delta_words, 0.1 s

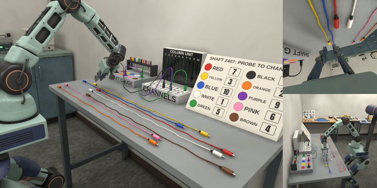R -250 341 1268, -50 64 58, -76 -1 -65, 24. Base. Camera 402, 1 33 95, 100 -3 0

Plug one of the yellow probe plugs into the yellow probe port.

R left 2 down 1 away 2 B500500500
